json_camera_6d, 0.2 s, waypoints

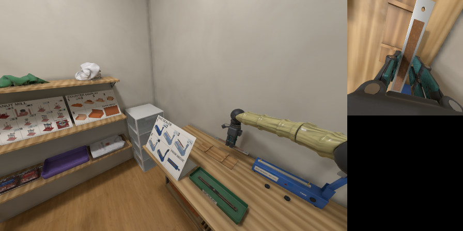R 422 207 858, 1 90 43, 74 -29 60, 31. Camera 688, 0 -90 -43
{"arm": {"position": [0.422, 0.207, 0.858], "rotation": [-0.671, -0.318, 0.670, 0.741, -0.294, 0.603], "gripper": 0.031}}

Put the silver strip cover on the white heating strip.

{"arm": {"position": [0.494, 0.230, 0.802], "rotation": [-0.664, -0.322, 0.675, 0.748, -0.287, 0.599], "gripper": 0.022}}
